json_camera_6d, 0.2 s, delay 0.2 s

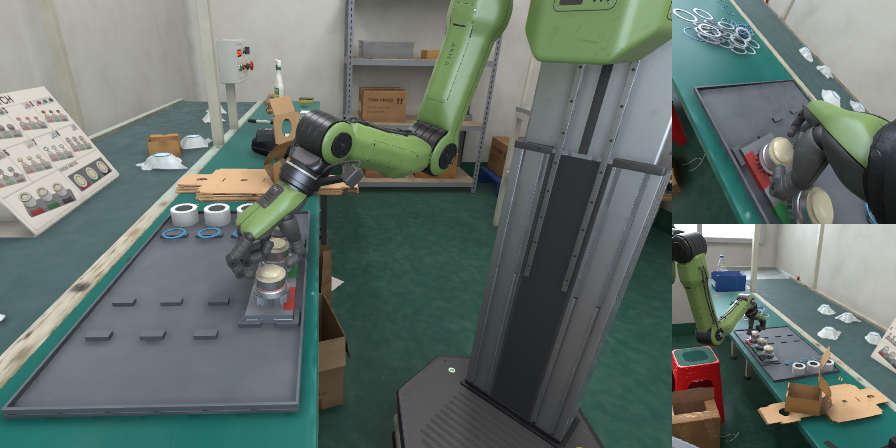R -100 76 597, -1 90 43, -86 21 -47, 32, tips 16 14 108, 16 79 109, 6 44 74, -10 40 66. Base. Camera 1150, 1 -90 -43
{"arm": {"position": [-0.100, 0.076, 0.597], "rotation": [0.517, 0.370, -0.772, -0.856, 0.211, -0.472], "gripper": 0.032, "thumb": [0.016, 0.014, 0.108], "index": [0.016, 0.079, 0.109], "middle": [0.006, 0.044, 0.074], "ring": [-0.010, 0.040, 0.066]}, "base": [0.000, 0.000, 0.000]}

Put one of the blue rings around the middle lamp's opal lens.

{"arm": {"position": [-0.139, 0.026, 0.633], "rotation": [0.323, 0.412, -0.852, -0.946, 0.111, -0.305], "gripper": 0.032, "thumb": [0.016, 0.015, 0.109], "index": [0.015, 0.080, 0.109], "middle": [0.006, 0.043, 0.074], "ring": [-0.010, 0.040, 0.066]}, "base": [0.000, 0.000, 0.000]}
